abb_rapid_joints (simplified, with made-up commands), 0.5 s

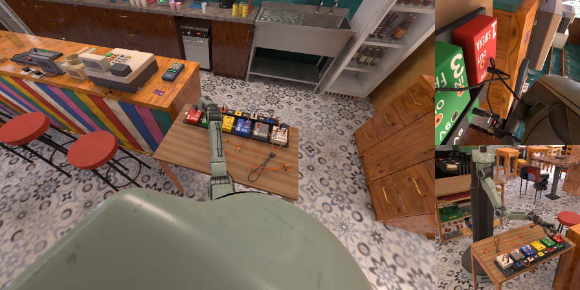R joints -43 26 84 11 -40 -85, 655 526 132, 89 16 -43, -18 98 0, 0, tips 22 44 128, 24 68 130, 8 54 76, -13 52 68. Torso joints 625. Base. Head 38 57. Camera 86 43 772, 44 34 -84, 61 -79 0
MoveAbsJ [-42.6,25.8,83.6,10.9,-40.2,-85.3], v10, fine, tool0;
g_MoveTo 0.0;
Set_thumb [22.2,43.5,128.0];
Set_index [24.5,67.9,130.4];
Set_middle [7.9,53.8,76.1];
Set_ring [-13.3,52.0,67.6];
Set_torso [624.8];
Set_base [0.0,0.0,0.0];
Set_head [37.5,56.6];

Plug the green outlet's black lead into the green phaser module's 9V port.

MoveAbsJ [-42.4,23.7,78.3,14.8,-30.9,-88.7], v100, fine, tool0;
Set_thumb [23.4,50.4,124.8];
Set_index [25.5,61.1,127.1];
Set_middle [7.9,53.5,76.3];
Set_ring [-13.3,52.1,67.6];
Set_head [37.4,56.6];
